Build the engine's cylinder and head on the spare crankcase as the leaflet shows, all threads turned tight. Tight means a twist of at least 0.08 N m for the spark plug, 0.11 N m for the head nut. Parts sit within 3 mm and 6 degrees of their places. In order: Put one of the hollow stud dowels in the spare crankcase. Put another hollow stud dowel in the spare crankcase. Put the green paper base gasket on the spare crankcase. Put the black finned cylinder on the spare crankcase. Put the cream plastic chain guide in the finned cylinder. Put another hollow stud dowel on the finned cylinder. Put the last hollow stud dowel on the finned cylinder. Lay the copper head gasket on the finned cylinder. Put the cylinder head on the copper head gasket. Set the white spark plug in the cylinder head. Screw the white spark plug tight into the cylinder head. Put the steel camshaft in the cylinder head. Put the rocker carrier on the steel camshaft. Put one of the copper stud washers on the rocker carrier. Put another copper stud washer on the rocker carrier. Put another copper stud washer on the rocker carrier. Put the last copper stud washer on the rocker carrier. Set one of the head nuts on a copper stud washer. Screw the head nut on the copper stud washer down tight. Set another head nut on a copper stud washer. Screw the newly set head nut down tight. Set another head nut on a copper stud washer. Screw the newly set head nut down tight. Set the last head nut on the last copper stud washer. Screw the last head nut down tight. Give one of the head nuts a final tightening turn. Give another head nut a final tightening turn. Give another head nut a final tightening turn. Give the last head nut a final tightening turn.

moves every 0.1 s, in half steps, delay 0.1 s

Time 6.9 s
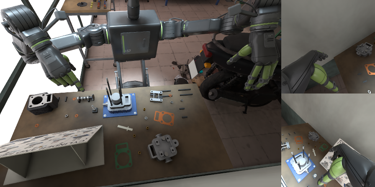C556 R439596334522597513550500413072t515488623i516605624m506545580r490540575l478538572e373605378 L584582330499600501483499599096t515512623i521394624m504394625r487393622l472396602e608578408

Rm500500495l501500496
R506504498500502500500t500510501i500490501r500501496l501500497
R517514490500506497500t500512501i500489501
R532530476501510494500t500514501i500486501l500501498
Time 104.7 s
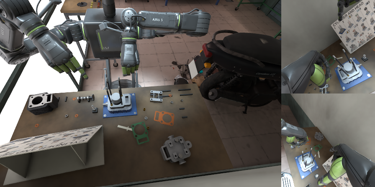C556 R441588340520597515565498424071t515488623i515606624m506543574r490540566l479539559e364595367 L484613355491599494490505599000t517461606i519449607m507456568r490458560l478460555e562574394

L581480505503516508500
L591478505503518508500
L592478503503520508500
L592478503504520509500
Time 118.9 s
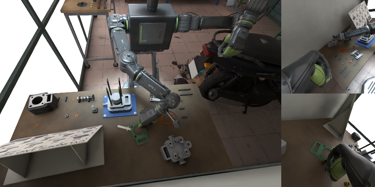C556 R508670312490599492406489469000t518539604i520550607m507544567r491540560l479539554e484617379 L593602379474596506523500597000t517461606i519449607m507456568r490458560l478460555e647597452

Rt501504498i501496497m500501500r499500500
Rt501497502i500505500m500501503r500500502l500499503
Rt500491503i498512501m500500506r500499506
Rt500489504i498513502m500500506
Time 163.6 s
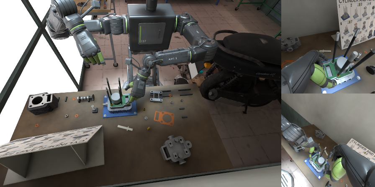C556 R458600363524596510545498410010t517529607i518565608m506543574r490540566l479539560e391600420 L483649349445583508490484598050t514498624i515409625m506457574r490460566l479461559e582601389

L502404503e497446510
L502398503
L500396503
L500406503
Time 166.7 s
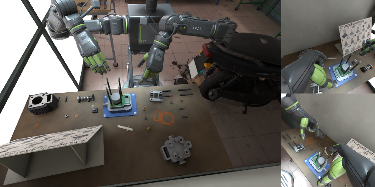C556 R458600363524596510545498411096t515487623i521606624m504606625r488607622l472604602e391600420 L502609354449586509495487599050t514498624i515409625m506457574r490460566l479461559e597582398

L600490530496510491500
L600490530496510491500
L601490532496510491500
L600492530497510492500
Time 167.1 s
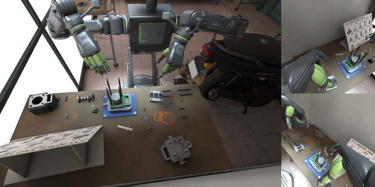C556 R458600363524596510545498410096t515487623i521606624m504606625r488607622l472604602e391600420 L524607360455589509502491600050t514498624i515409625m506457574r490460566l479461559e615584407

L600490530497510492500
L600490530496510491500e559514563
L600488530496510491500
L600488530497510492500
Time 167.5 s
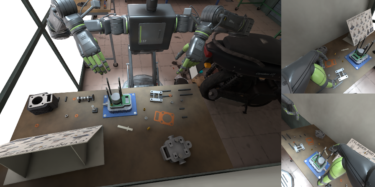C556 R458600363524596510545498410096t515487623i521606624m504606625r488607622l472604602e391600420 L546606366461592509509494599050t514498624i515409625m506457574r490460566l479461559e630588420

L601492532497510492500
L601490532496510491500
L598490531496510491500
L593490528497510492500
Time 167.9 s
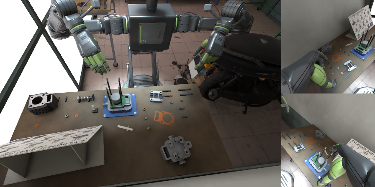C556 R458600363524596510545498410096t515487623i521606624m504606625r488607622l472604602e391600420 L568604372467594508516497599050t514498624i515409625m506457574r490460566l479461559e641594434

L586492525497508492500e521514554
L574494522497506492500e515508546
L556494518498506494500
L540494513
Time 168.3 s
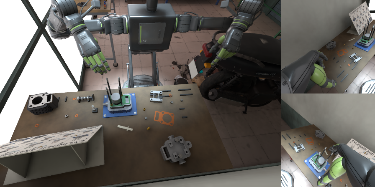C556 R458600363524596510545498410096t515487623i521606624m504606625r488607622l472604602e391600420 L587603377473596507522499598050t514498624i515409625m506457574r490460566l479461559e646598446

L523496508499502498500
L511498504
hold
hold
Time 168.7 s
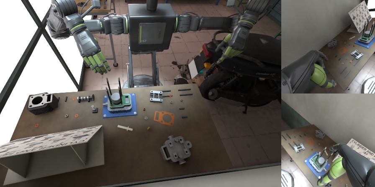C556 R458600363524597510545498410096t515487623i521606624m504606625r488607622l472604602e391600420 L593602379475596507524499597050t514498624i515409625m506457574r490460566l479461559e647599450

hold
hold
hold
L499498498
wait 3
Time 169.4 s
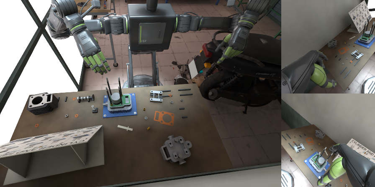C556 R458600363524597510545498410096t515487623i521606624m504606625r488607622l472604602e391600420 L593602378475596507523499597050t514498624i515409625m506457574r490460566l479461559e647599449

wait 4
B500500497
B500500488
B500500475
B500500462
B500500452
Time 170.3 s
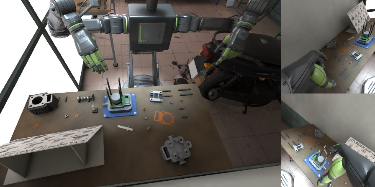C556 R455600365524597509541498409096t515487623i521606624m504606625r488607622l472604602e389600424 L590602375475596508527499596050t514498624i515409625m506457574r490460566l479461559e646599445

B500500442
B501500435
B501500429
B500500425
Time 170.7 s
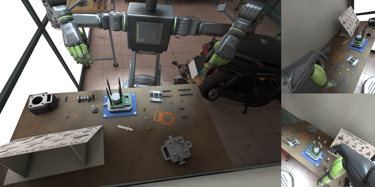C556 R437600376526597505525498403096t515487623i521606624m504606625r488607622l472604602e383600446 L573602364477596512543499590050t514498624i515409625m506457574r490460566l479461559e640599423

B500500423
B500500423
B500500426
B500500429
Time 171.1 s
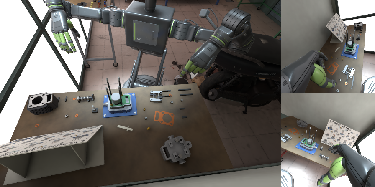C556 R418600396526596499503498400096t515487623i521606624m504606625r488607622l472604602e381600476 L547602354480596517562499578050t514498624i515409625m506457574r490460566l479461559e626599395

B501500436
L501500502 B501500445
B500500455
B500500466
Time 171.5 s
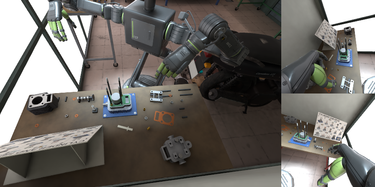C556 R405600417526596494483498401096t515487623i521606624m504606625r488607622l472604602e385600502 L523602350484597520576499565050t514498624i515409625m506457574r490460566l479461559e609599375

B500500477
B500500490
hold
hold
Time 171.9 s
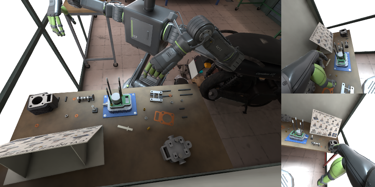C556 R401600425525596492476498403096t515487623i521606624m504606625r488607622l472604602e387600512 L514602349485597522581499559050t514498624i515409625m506457574r490460566l479461559e601599368

B500500500
hold
hold
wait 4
R491506484498506497500t500513501i500487501m500491500r500492500l500494503
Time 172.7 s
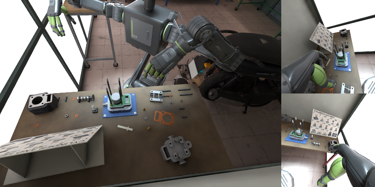C556 R402600425525597492476498403096t515487623i521606624m504606625r488607622l472604602e387600512 L514602349485596522581499559050t514498624i515409625m506457574r490460566l479461559e601599368

R481516464496514495500t500517501i500483501m500488500r500488500l500491505
R467526442494520492500t500515501m500488500r500489500
R458532427493526490500t500513500i500488500m500488500r500489500l500494503
R453538418492530489500t500514500i500487500m500488500r500489500l500492503
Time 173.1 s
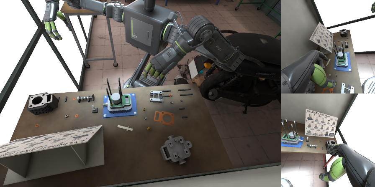C556 R396604415528595486465497406073t515504624i521589625m504594625r488595622l472595607e387601509 L514602349485596522581499559050t514498624i515409625m506457574r490460566l479461559e601599368

R453538413490532487500t500513500i500487500m500488500r500489500l500491502
R451540412490532487500t500511500i500489500m500488500r500489500l500489501e495504454
R451540412490532487500t500502500i500495500m500489500r500488500l500488500
R451538412490534487500t500501500i500497500m500495500r500495500l500490500
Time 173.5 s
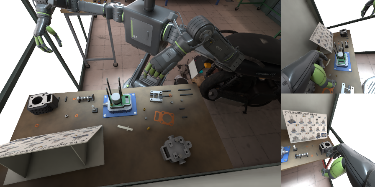C556 R385613396533591473444496417043t515519624i521574625m504578625r488581622l472583609e385603500 L514602349485597522581499559050t514498624i515409625m506457574r490460566l479461559e601599368

R451540412492534489500t500502500m500496500r500495500l500495500
R451540412490534490500r500497500l500497500
R451538412489534488500t500501500m500499500
R451538412490534487500t500505499i500496500m500498500
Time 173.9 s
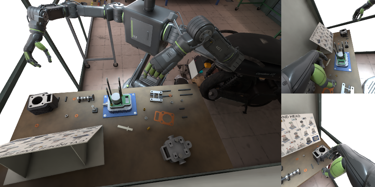C556 R374621376533585460425497433038t515520624i521573625m504573625r488574622l472575609e385606486 L514602349485597522581499559050t514498624i515409625m506457574r490460566l479461559e601599368

R453538410490534487500t500502500i500499500m500499500e517508422
R453540410490534487500t500506499i500497500m500498500
R451540412490534490500t500499500i500502500m500501500
R455542416490532490500m500501500
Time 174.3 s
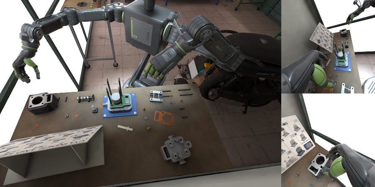C556 R363630356530579447412502453031t516524624i521570625m504571625r488573622l472575609e388608469 L514602349485596522581499559050t514498624i515409625m506457574r490460566l479461559e602598369

R461542424492530489500
R471542444494524492500
R481542464495518494500
R488534484496510498500
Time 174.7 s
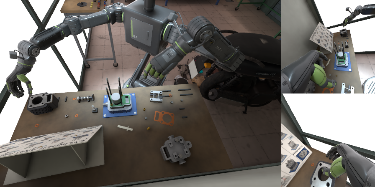C556 R355640341525574438405507470035t515522624i521572625m504573625r488573622l472575609e397612450 L514602349485596522581499559050t514498624i515409625m506457574r490460566l479461559e602599369

R495524496
R500512503
hold
hold
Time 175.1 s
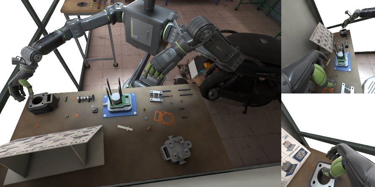C556 R354644340523573436404507473035t515522624i521572625m504573625r488573622l472575609e399615447 L514602349485596522581499559050t514498624i515409625m506457574r490460566l479461559e602599369

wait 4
R496496505
hold
hold
hold
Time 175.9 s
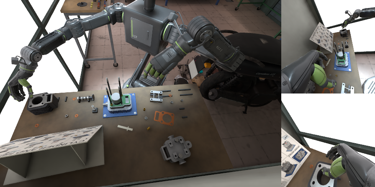C556 R353644340523574436404507473035t515522624i521572625m504573625r488573622l472575609e399614447 L514602349485596522581499559050t514498624i515409625m506457574r490460566l479461559e602599369

R501506504
R499518506498502501500
R496530505498502504500
R498536504
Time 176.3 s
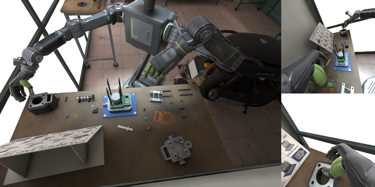C556 R353647340522573436404506474035t515522624i521572625m504573625r488573622l472575609e399616447 L514602349485596522581499559050t514498624i515409625m506457574r490460566l479461559e602599369

R500536503
R500530503t500504500i500496500m500495500r500494500l500495500
R502522503
R502514503i500496500m500495500r500494500l500495500
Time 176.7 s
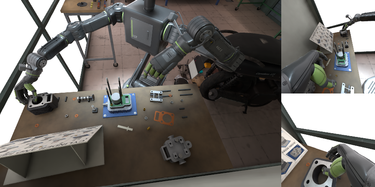C556 R353655340521573436404505474032t516524624i521570625m504570625r488570622l472572609e399620448 L514602349485596522581499559050t514498624i515409625m506457574r490460566l479461559e602599369

Rt499503500i500496500m500495500r500494500l501495500
Ri500496500m500495500r500494500l501495500
R498502504t498503500i500496500m500495500r500499500l500495500
Rt498504500i500495500m500499500r500500499l500495500
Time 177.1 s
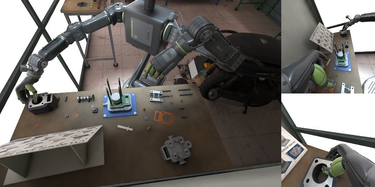C556 R353656340521573435404505474025t517525624i521565625m504565625r488565623l473566609e399621448 L515602349485596522581499559050t514498624i515409625m506457574r490460566l479461559e602599369

Rm500501500l500495500
Rt498505500i500495500l500495500
Rt498506500i500501500l500495500
Rt498506500l500494500
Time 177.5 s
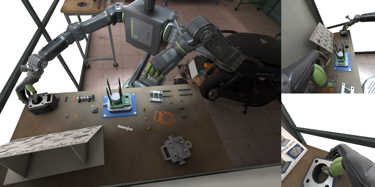C556 R353656340521573435404505474023t517526625i521563626m504565626r488566622l472560609e399621448 L515602349485596522581499559050t514498624i515409625m506457574r490460566l479461559e602599369

Rt498507499i500500499l501500500
Rt498511497i500494498m500497499
Rt501529489i499484495m500492497r500497499l501501499
Rt503543479i499476491m500487495r500494498l500499499
Rt504546474i499474488m501486494r501493498l500497499
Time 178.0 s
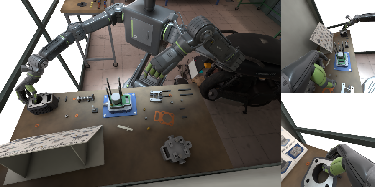C556 R353656340521574436404505474018t518530624i521562625m504564625r487566621l472560609e399621448 L515602349485596522581499559050t514498624i515409625m506457574r490460566l479461559e602599369

Rt504545475i498474488l501496499
Rr501493498
Ri501473488l502498499
hold
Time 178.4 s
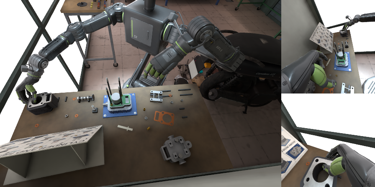C556 R353656340521573435404504474016t518532624i520563625m505564625r488564621l471559609e399621448 L514602349485596522581499559050t514498624i515409625m506457574r490460566l479461559e602599369

hold
R496490505
R496480505e497486500
R496468505e496482501
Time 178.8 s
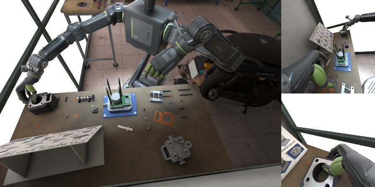C556 R353656340521574436404504474017t518532624i520563625m505564625r488565621l471559609e399621448 L514602349485596522581499559050t514498624i515409625m506457574r490460566l479461559e602599369

R498458504e497480500
R500456503
R502458506
R503468508
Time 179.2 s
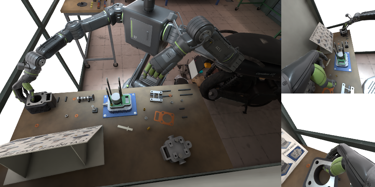C556 R352651340520574436404504474017t514530624i520561625m505564625r488566622l470561609e398618448 L514602349485596522581499559050t514498624i515409625m506457574r490460566l479461559e602599369

Rt508546474i500476489
R504488505499500496500
hold
R504490505
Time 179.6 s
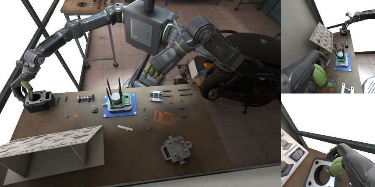C556 R352649340520573435404504474017t514530624i522560625m505564625r488567622l471561609e398617449 L514602349485596522581499559050t514498624i515409625m506457574r490460566l479461559e602599369

R504490505501500494500t509546474m499487494r500491497
hold
hold
Rt510546474l503496499
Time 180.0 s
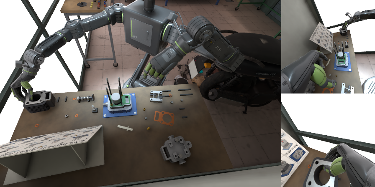C556 R352649340521573435404505474017t514530624i522560625m504564625r488566622l471561609e398617448 L514602349485596522581499559050t514498624i515409625m506457574r490460566l479461559e602599369

hold
R503490508
R504488509
hold
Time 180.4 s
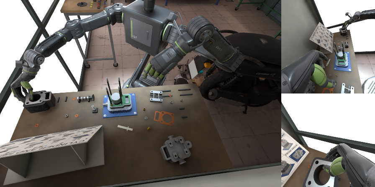C556 R353649340521573435404505474017t515530624i522560625m503564625r487566622l471560609e398617448 L514602349485596522581499559050t514498624i515409625m506457574r490460566l479461559e602599369

hold
Rt511546473
hold
R504490505
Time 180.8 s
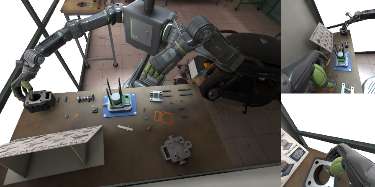C556 R353649341521573436404505474017t515530624i522560625m503564625r487566621l471560609e398616449 L514602349485596522581499559050t514498624i515409625m506457574r490460566l479461559e602599369

hold
hold
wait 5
R510478507
R523462508t511547473
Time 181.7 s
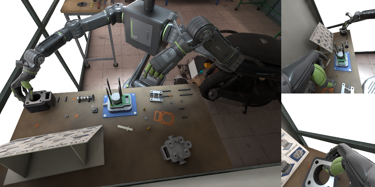C556 R353649341521573436404505474017t516530624i522560625m503564625r487566621l471560609e398616449 L514602349485596522581499559050t514498624i515409625m506457574r490460566l479461559e602599369

R542448509501502494500
R558444511501504494500
R568442511502504496500
R573442511504504495500e496470508
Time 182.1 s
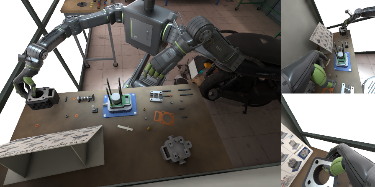C556 R363640341521573435403506475017t516530624i522561625m503564625r487566621l471560609e395613453 L514602349485596522581499559050t514498624i515409625m506457574r490460566l479461559e602599369

R574442509502504493500e498468504 Le496498498
R574442509501504494500e501472502
R574442509501504494500e505472494
R573442511502504493500e509472488
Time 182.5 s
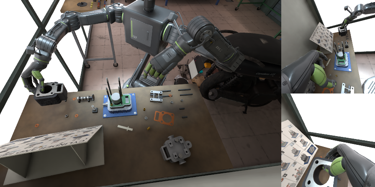C556 R379630342520574436403508479017t516530624i522561625m503564625r487566621l471559609e394607455 L514602349485596522581499559050t514498624i515409625m506457574r490460566l479461559e602599369

R574444509t512547473l502498500e510470487
R574442509501502494500e512466486
R573442511502504493500
R573442511504504495500
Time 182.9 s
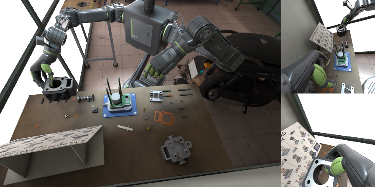C556 R395619343520575436402510481017t517530624i522561625m503564625r488565621l471559609e396601453 L514602349485596522581499559050t514498624i515409625m506457574r490460566l479461559e602599369

R573442511502504496500
R573444511501504494500
R573444511502504493500
R573444511
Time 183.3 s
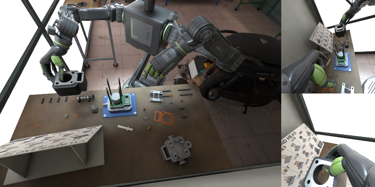C556 R411609344519575437402512485017t517530624i522561625m503563625r488565621l471559609e400594448 L514602349485596522581499559050t514498624i515409625m506457574r490460566l479461559e602599369

R573444511501502494500e534462475
R571444512501504494500e536460475
R571442512502504493500e542462473
R570442510502504493500e545464474
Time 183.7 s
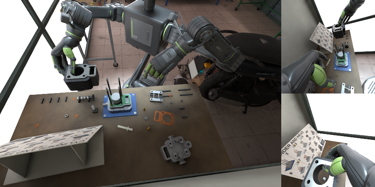C556 R427599345518576438402513487017t517530625i522561625m503563625r488565621l471559609e408587442 L514602349485596522581499559050t514498624i515409625m506457574r490460566l479461559e602599369

R573444511501504494500e548464474
R573446511501504494500e550464477
R576450511502504493500e555468476
R574458512e554468479
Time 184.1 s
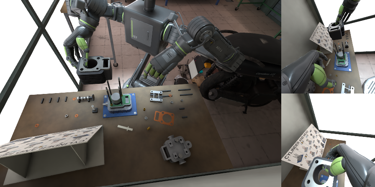C556 R444589346518577438402515490017t517530625i522561625m503563625r488565621l471559609e418579436 L514602349485596522581499559050t514498624i515409625m506457574r490460566l479461559e602599369

R567486510501502494500e543472488
R552516509501504494500e528484491
R526534508e508504491
R508536507e495516494
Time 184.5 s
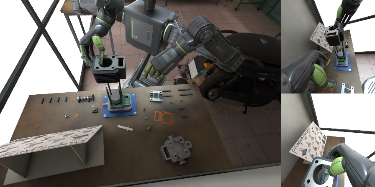C556 R457590346517577439402517493017t518530625i522561625m503563625r488565621l471559609e427573433 L515602349485596522581499559050t514498624i515409625m506457574r490460566l479461559e601599369

R495528506e489514498
R498514507499500496500
R500500507
Ri498475488r500492497l503499500
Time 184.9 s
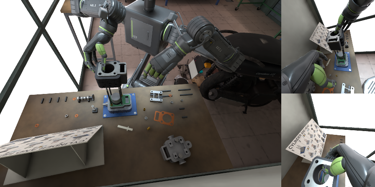C556 R457597347517577439402517493017t518530625i522561625m503563625r488565621l471559609e425576433 L514602349485596522581499559050t514498624i515409625m506457574r490460566l479461559e601598368

R499492506
hold
hold
hold
